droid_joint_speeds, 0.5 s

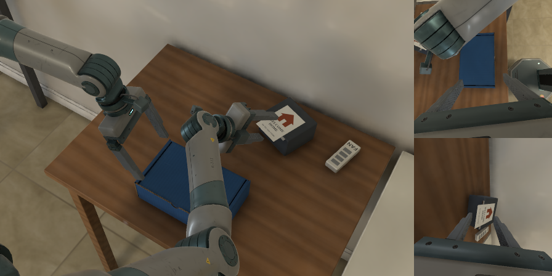R joints 40 10 -51 64 -17 -64 -15, 836 -184 100, 75 -32 -58, 53 -22 82, 64. L joints 71 26 -95 103 69 -61 -2, 564 -9 175, 8 -33 -94, -99 -14 -3, 118. Torso joints 897. Base. Camera 69 -477 1157, 50 31 -81, 52 -85 0

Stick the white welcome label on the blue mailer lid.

[0.01, -0.01, 0.00, -0.06, 0.00, 0.04, 0.01, 0.50, 0.00, 0.00, 0.00, 0.00, 0.00, 0.00, 0.00, 0.07, 0.000, 0.000, 0.000, 0.000]
